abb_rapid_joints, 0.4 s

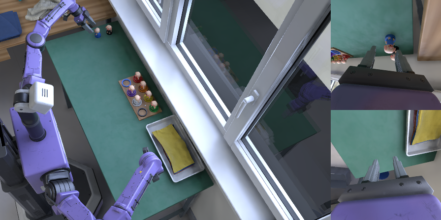R joints 150 61 39 115 83 93 -82, 469 -289 872, 14 2 -99, 99 10 14, 40. L joints 132 78 34 40 -13 -92 -48, 476 714 823, 50 -28 -82, 48 88 -1, 55. Torso joints 556. Base. Camera 167 -734 2410, 28 42 -86, 92 -38 11
T_ROB_R: MoveAbsJ [150.1,60.6,39.4,114.7,83.0,93.2,-82.4], vmax, fine, tool0;
T_ROB_R: g_MoveTo 39.9;
T_ROB_L: MoveAbsJ [132.1,77.8,33.8,40.1,-12.5,-91.9,-48.0], vmax, fine, tool0;
T_ROB_L: g_MoveTo 54.6;
Set_torso [555.5];
Set_base [0.0,0.0,0.0];

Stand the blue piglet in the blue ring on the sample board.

T_ROB_L: MoveAbsJ [121.0,72.8,35.6,30.3,-1.0,-94.9,-53.0], vmax, fine, tool0;
